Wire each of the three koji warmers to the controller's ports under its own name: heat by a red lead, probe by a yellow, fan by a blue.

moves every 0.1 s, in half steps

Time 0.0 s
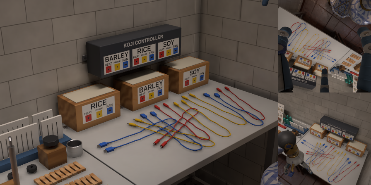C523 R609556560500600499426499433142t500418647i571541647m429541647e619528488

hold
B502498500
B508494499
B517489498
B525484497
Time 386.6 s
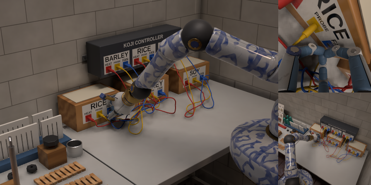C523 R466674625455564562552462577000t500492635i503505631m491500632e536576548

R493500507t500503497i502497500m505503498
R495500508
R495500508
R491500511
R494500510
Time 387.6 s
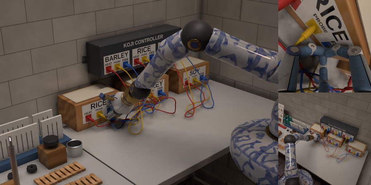C523 R465674625455564563552462576000t500492634i505504631m492501632e536576548

Rt500502497
hold
Ri500498499
Rt500503498
R504498498498500499500
R508496491497500498500
R516494482493500496500t500501498i500499500m502501499
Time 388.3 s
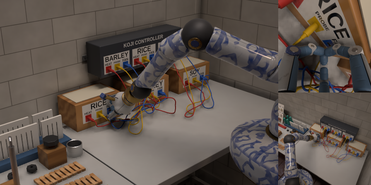C523 R466674624455565562551462577000t500492633i506504631m492502632e536575547

R521494473491498492500t500496499i505502501m497504500
R525494468486494489500t500491500i510505502m491507501
R526494466482492487500t500490500i511506501m490507501
R523494470484490488500i508504501
R518496476487492490500t500497500i504502500m497502500
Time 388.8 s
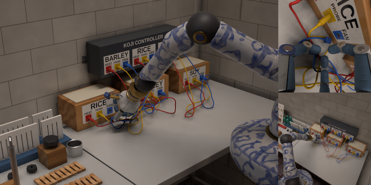C523 R472673615459576551544468584021t500482633i516509632m484509633e539569543

R512498489491494492500i501501500
R506500494
Ri499500500
hold
Rt500501500m501499500
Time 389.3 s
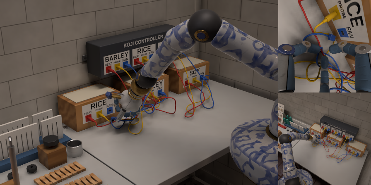C523 R474673614460579546540470586022t500481633i516509632m483510632e540568542

R498502499498502499500t500494500i505503500m496503500
R498500496494504494500t500489500i510506500m491505500
R496496491489506491500t500485503i514508505m486508505
R496494488486508489500t500485508i516509511m484509511
R498496487483512485500t500483513i514508512m486508512
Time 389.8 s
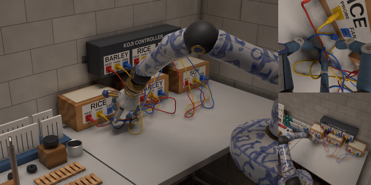C523 R473672612468585541543475587057t500464638i532518640m468518640e536574534

R498496487482512484500t500484510i514508509m486508509
R497494486481512486500
R497494489480512487500
R497496489480512487500e489526514
R497496489480512487500t500498500e489526521
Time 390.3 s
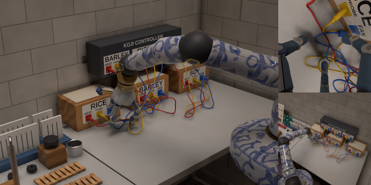C523 R473671608483595528550484585082t500451646i543524646m458524646e533581533

R497494486480512487500t500499500
R497494486479512489500
R497494489479512489500
R497496489479512489500
R497496486478512491500
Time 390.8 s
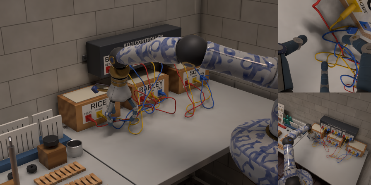C523 R472670604495599512557493582083t500450646i543525646m457525646e531586542

R497496486478510491500
R498494487476510490500
R498494487475512491500
R498496487476512492500
R497496489478512493500
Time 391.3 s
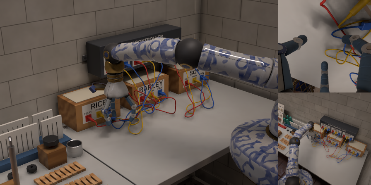C523 R472669600504599489566505575083t500450646i543525646m457525646e532592555

R497496489480510495500
R498496492482508496500
R500498496488506497500
hold
R499500497
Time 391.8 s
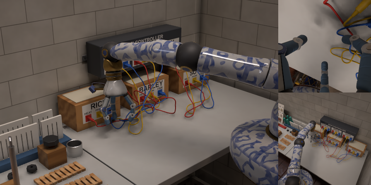C523 R471668598506597479571511570083t500450646i543525646m457525646e533598564

hold
hold
R503506499
R503512499
R501520498
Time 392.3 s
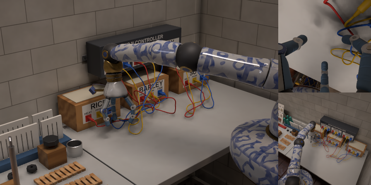C523 R471669597506597478571511570083t500450646i543525646m457525646e533598564

R502526497
R502530497
R503528495
R501526494
R503522488
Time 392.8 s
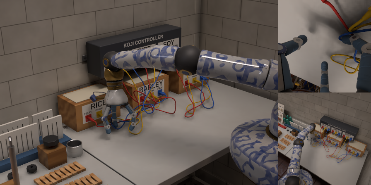C523 R472677596506597478571511570083t500450646i543525646m457525646e532600562

R503514480503500502500
R503506473506498501500
R506502471511496502500
R512504472516496505500
R514502473517496506500e497464418
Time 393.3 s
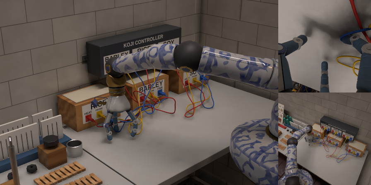C523 R474679590503599487569507572083t500450646i543525646m457525646e530593549

R515502472518496504500e499472422
R517504473518496504500
R516504475518496504500i500500501
R514504478514498504500
R510504485511498502500
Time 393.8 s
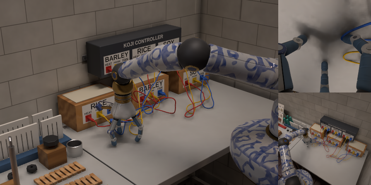C523 R478681584499600502567499574084t500450646i545526647m457525646e531586532

R505500492
hold
R500500500i498499500
hold
hold
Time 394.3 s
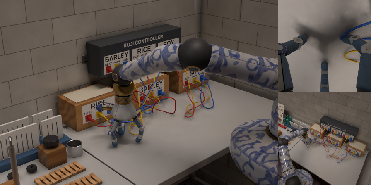C523 R478681583499600503566498575084t500450646i544525647m457525646e532585529

R502496497496500500500i498499499
R506492494492500497500
R508488491486500496500
R510486487483500494500
R511486486481500493500
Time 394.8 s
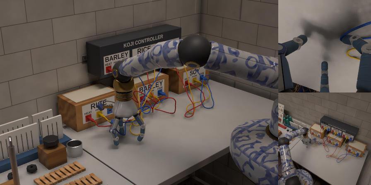C523 R480679581502600495566503575083t500450646i543525646m457525646e532584532

R511486486480500495500
R510484485480500495500
R510484487481500493500
R509488489483500494500i499500500
R508492491486500496500
